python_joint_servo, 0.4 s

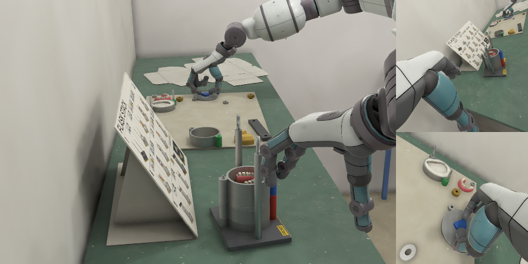R joints 122 88 -115 81 90 -34 4, 648 -784 21, 1 -1 -100, 98 -18 1, 13, tips 25 34 134, 26 80 136, 9 54 87. L joints 82 99 -53 107 134 -60 -46, 551 501 262, 3 -23 -97, -66 73 -19, 119, tips 22 14 152, 30 -130 154, 6 -130 154. Torso joints 450. Base. Camera 734 1163 620, -3 -93 -36, -100 4 -4
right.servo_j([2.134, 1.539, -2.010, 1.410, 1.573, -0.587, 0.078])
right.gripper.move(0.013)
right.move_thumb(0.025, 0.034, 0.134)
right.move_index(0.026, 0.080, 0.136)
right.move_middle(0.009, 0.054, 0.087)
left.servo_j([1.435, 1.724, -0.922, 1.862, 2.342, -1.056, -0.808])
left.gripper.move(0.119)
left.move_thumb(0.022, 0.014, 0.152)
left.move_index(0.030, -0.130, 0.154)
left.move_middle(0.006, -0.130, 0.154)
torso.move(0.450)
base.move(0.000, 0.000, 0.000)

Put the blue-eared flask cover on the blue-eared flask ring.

right.servo_j([2.160, 1.561, -1.953, 1.434, 1.550, -0.667, 0.081])
right.gripper.move(0.000)
right.move_thumb(0.025, 0.046, 0.128)
right.move_index(0.028, 0.067, 0.130)
right.move_middle(0.009, 0.054, 0.080)
left.servo_j([1.434, 1.723, -0.922, 1.862, 2.341, -1.056, -0.807])
